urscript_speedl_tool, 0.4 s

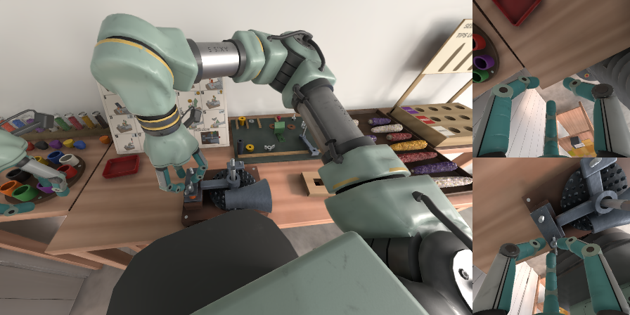R -118 302 212, 0 100 0, 63 0 -77, 22, tips 0 -19 147, 16 10 147, -16 9 147. L -385 281 164, -1 100 1, 99 1 11, 45, tips 0 30 146, 27 -15 147, -26 -16 146. Base. Head -22 47. Camera 429, 0 73 68, 100 0 0

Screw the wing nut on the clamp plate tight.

speedl(in_tool([-0.016, 0.008, 0.000, 0.00, 0.00, -2.03]), a=5) # right
rq_move(217) # right
set_thumb([0.000, 0.000, 0.000]) # right
set_index([0.000, 0.000, 0.000]) # right
set_middle([0.000, 0.000, 0.000]) # right
speedl(in_tool([0.000, 0.000, 0.000, 0.00, 0.00, 0.00]), a=5) # left
rq_move(174) # left
set_thumb([0.000, 0.000, 0.000]) # left
set_index([0.000, 0.000, 0.000]) # left
set_middle([0.000, 0.000, 0.000]) # left
set_base([0.000, 0.000, 0.000])
set_head([0.00, 0.00])
